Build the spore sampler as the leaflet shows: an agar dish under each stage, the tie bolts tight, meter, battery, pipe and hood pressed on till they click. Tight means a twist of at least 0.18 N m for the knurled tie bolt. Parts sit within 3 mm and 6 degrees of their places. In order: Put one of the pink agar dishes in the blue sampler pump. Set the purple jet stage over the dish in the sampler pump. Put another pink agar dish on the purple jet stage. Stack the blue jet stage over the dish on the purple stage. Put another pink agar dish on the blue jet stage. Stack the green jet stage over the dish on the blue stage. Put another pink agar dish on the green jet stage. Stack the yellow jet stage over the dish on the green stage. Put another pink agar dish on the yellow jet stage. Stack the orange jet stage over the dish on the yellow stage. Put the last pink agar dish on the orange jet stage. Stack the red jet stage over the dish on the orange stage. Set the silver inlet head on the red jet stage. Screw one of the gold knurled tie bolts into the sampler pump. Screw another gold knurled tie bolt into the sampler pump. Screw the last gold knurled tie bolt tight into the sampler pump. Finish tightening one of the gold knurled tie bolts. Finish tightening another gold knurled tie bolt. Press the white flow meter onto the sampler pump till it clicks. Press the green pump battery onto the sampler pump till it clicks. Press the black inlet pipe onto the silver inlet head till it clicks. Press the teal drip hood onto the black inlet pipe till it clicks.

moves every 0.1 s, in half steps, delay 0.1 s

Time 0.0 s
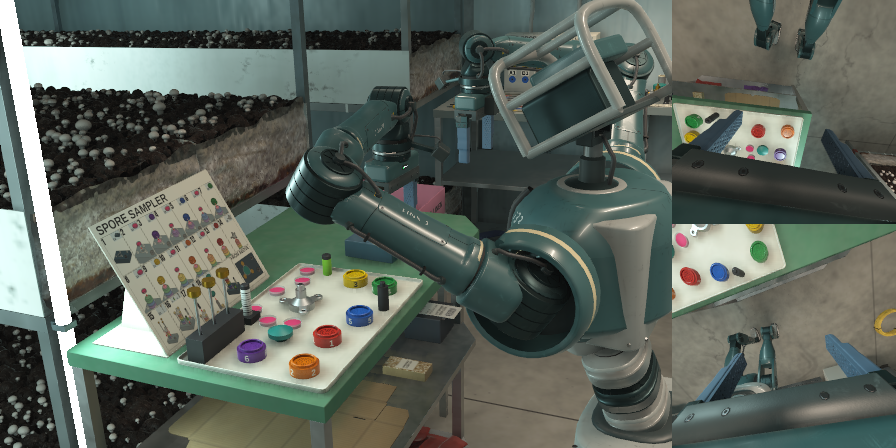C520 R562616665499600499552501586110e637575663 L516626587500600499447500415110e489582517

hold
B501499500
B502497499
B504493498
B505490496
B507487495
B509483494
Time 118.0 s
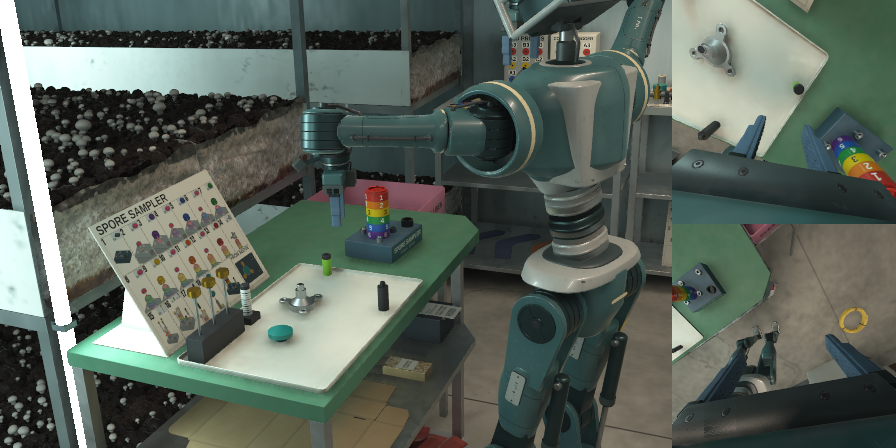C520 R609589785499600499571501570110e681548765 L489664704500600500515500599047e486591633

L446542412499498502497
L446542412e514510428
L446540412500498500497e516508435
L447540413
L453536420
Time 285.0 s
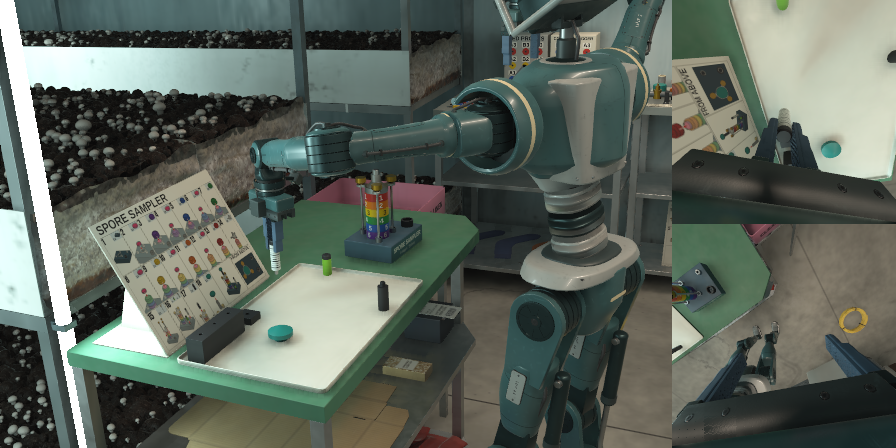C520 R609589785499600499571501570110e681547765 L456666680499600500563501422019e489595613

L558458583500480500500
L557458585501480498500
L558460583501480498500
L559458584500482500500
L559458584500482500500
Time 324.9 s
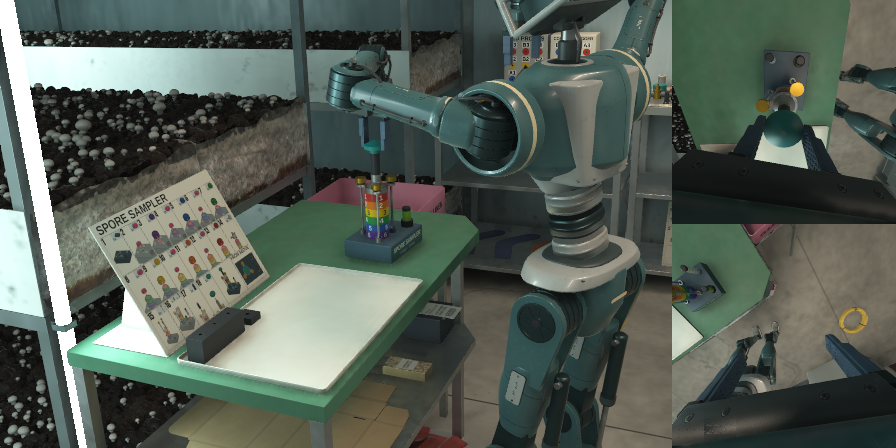C520 R610589785499600500571501570110e681548765 L514631746499600500576500436050e499578673

L500504500
L500496500
L500494500
hold
hold
L500496500500500500511
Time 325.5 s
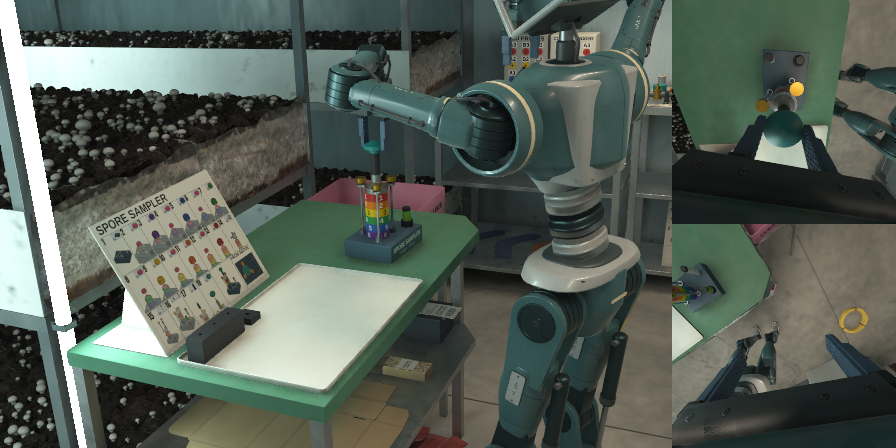C520 R609589785499600499571501570110e681548765 L514630746500600499576500435050e499578673

L500500500
hold
hold
hold
hold
hold
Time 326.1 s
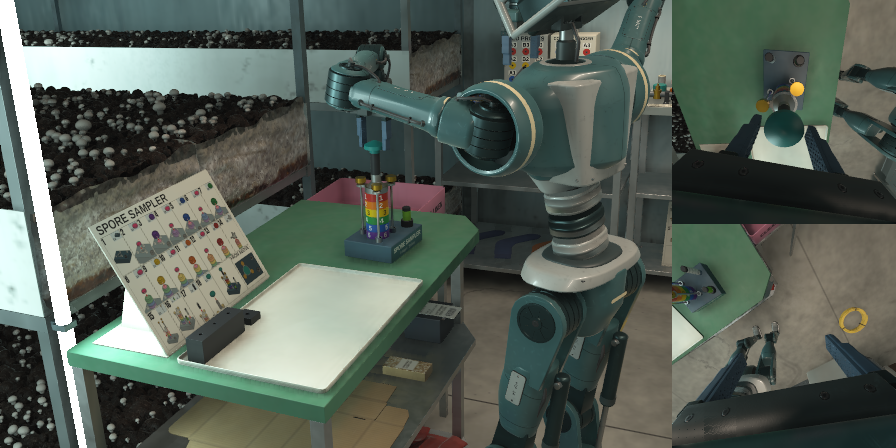C520 R609589785499600499571501570110e681548765 L514630746500600499576500435061e499578673

L500502500
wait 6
L500482500500500500505
L503462500501500498515
L512440497
L526432492500500500514
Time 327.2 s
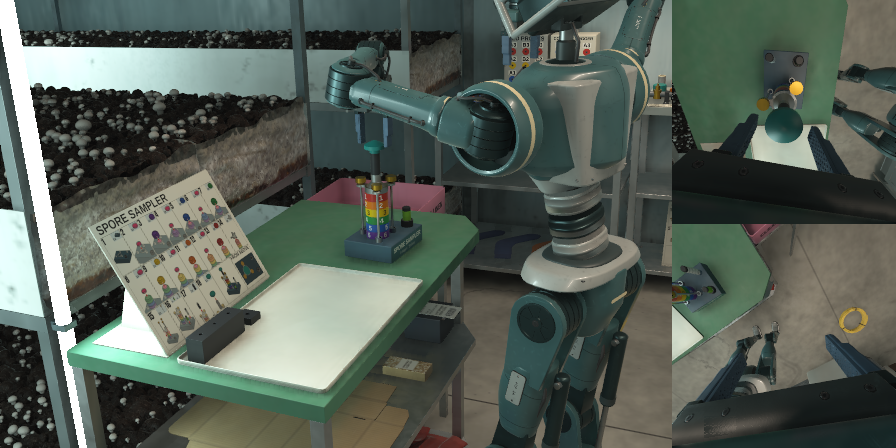C520 R609589785499600499571501570110e681548765 L514627746500600500576499435075e499576673

L555446484
L581468478500500500513
L595482473
L595488473500500500509e514474505
L592490474
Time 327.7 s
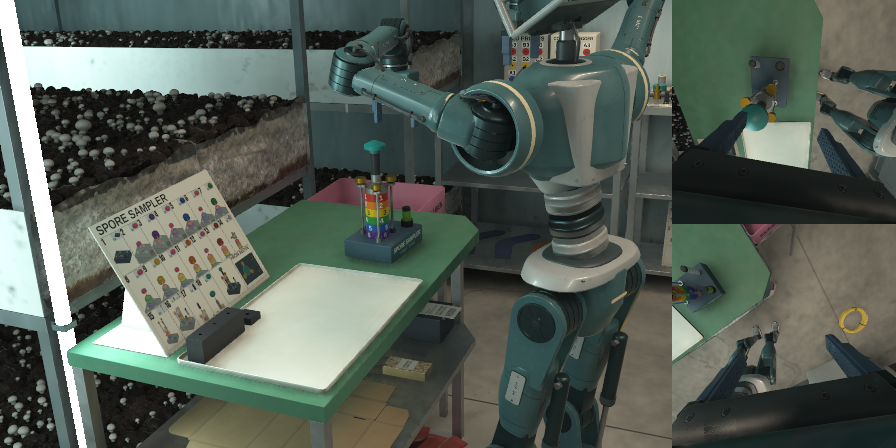C520 R609589785499600499571501570110e681548765 L530615742500600500576500435098e501570672

L584492475500500500504
L566494482
L544496488
L522498494
hold
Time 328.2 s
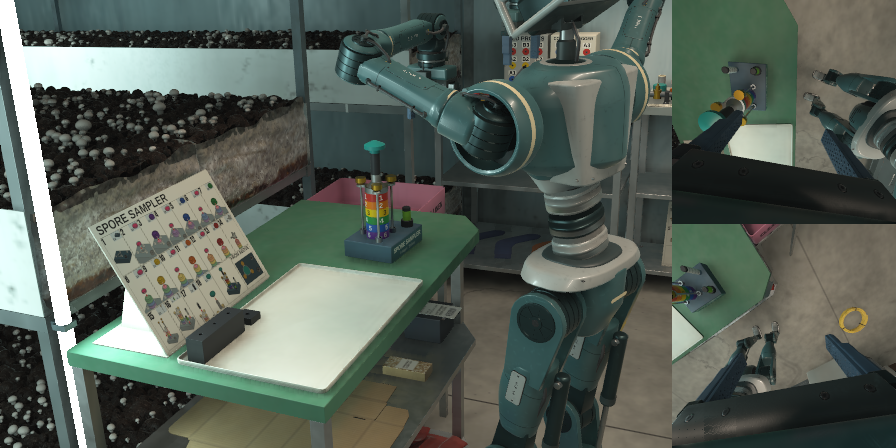C520 R609589785499600499571501570110e681548765 L549613736500600500576500435110e505565675

L500500500
hold
hold
hold
hold
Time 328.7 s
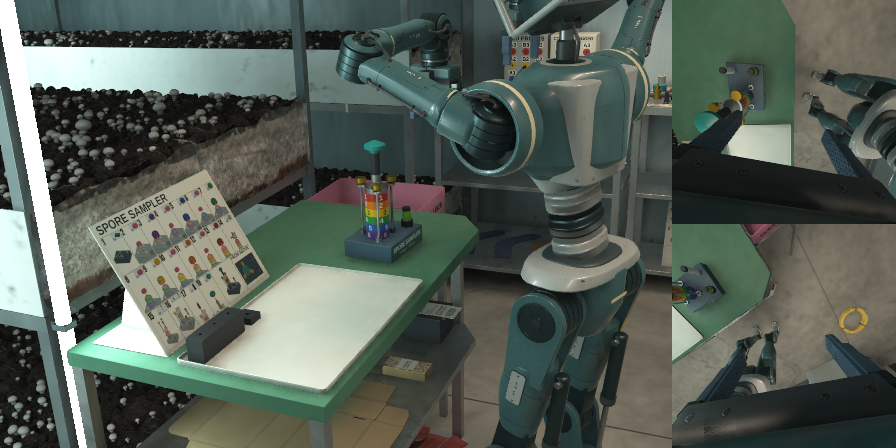C520 R609589785499600499571501570110e681548765 L550613736500600500576500435110e505565675

hold
hold
hold
hold
hold
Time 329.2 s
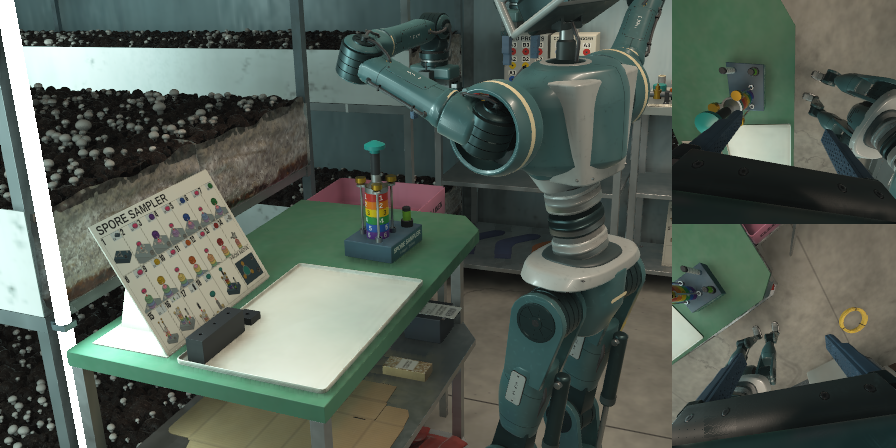C520 R609589785499600499571501570110e681548765 L550613736500600500576500435110e505565675

done
